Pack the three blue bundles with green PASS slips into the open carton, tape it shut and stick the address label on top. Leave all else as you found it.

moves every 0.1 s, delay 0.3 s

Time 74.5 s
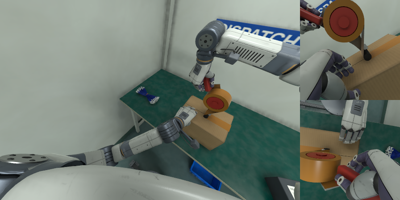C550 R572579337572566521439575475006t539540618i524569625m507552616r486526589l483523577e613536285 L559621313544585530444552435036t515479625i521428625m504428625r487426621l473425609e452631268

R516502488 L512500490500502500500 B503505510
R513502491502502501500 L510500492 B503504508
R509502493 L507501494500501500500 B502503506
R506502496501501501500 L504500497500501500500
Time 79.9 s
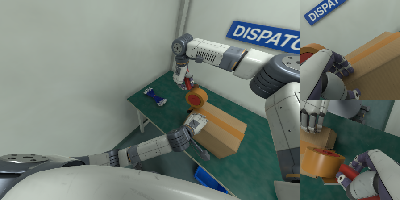C550 R557593356568569524442571460002t539545616i521572625m506551615r486525586l485521568e591540299 L569626306546584528440553439036t515479625i521428625m504427625r487426621l473425609e457632264

R490480509t487519490 L500500500
R495475505t484520490 L500493500m500501500
R499468500 L500484500e505496511
R501459498 L500474500e506492522
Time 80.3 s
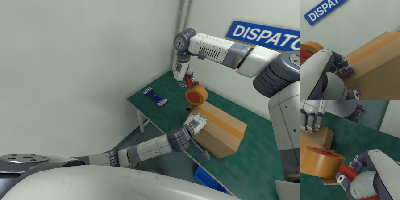C550 R555588359567570524441571461002t540544616i521572625m506550615r486525586l484522568e588538300 L569625306546584528440552439036t515479625i521428625m504427625r487426621l473425609e457632264

R501458497 L500474499m500499500e506491523
R501463498 L500481499e505493516
R501475498 L500490499e503497506
R501487499 L500496500
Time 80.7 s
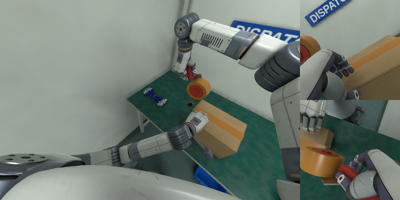C550 R554574358567570524441571461001t540544616i521572625m506549615r486525586l484522569e586531299 L568618306546585527440552439036t515479625i521428625m504428625r487426621l473425609e458629270

hold
hold
R499499500
hold
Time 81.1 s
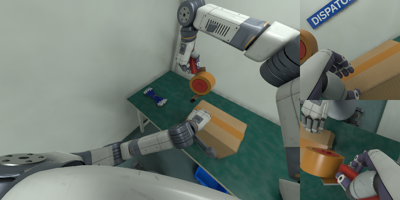C550 R555568358567570524441570461001t540544616i521572625m506549615r486525586l484522569e585528298 L568615306546585527440552439036t515479625i521428625m504428625r487426621l473425609e459629272

hold
R500498498 L500500499
L500500498
hold
hold
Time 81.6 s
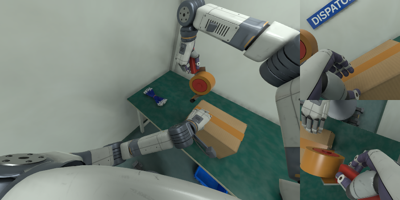C550 R555568358568570524441571461001t540544616i521572625m506549615r486525586l484522569e585528298 L568615306546585527440552439036t515479625i521428625m504428625r487426621l473425609e459629272

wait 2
L498500501 B500499499
L496500503500499500500 B499498497
L493500506 B497497494
L490500508500498500500 B497496491
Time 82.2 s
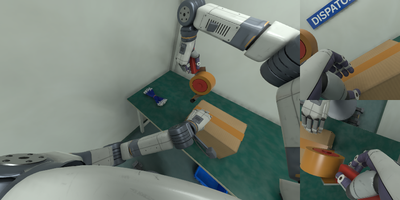C550 R555568358568570524441571461001t540544616i521572625m506549615r486525586l484522569e586528298 L568615305546585527440552439036t515479625i521428625m504428625r487426621l473425609e459629272

L487499509500498500500 B496494489
L484500512500497500500 B495493487
L482500514500497500500 B495491485
L479500515500496500500 B495490483
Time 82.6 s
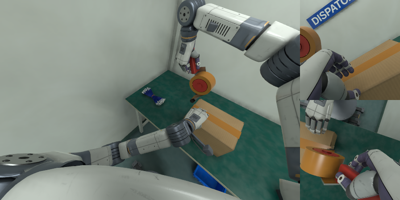C550 R555568358568570524441571461001t540544616i521572625m506549615r486525586l484522569e586528298 L565615308545585528442552437036t515479625i521428625m504428625r487426621l473425609e457629272

L477500517500496500500 B493490481
L473501518500495500500 B492489480
L471499517500495500500 B493487478
L470500517500495500500e476498504 B493487477
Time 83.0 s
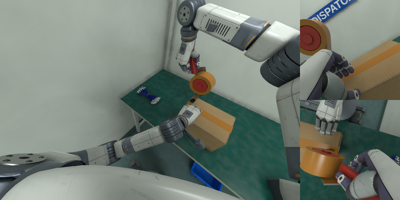C550 R555568358567570524441570461001t540544616i521572625m506549615r486525586l484522569e585528298 L556615314544585530445551434036t515479625i521428625m504428625r487426621l473425609e450629272

L469500519500495500500 B493486476
L467500519500495500500 B493486476
L465500518500495500500 B492485476
L464500516500495500500 B493485475
